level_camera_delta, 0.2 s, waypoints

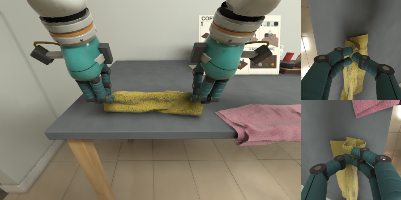R 119 145 262, 0 92 39, 1 39 -92, 0, tips 0 -6 143, 12 5 144, -12 2 146. L -111 144 259, -1 91 41, 0 -41 91, 0, tips 0 11 144, 12 -4 146, -12 -3 146. Base. Head 0 32. Camera 1061, 0 52 85, 100 0 0

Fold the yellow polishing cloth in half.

R500514484509500500500t500517490i500488494m500482490 L499514484508500500500t500478488i500516491m500518490 B500500500
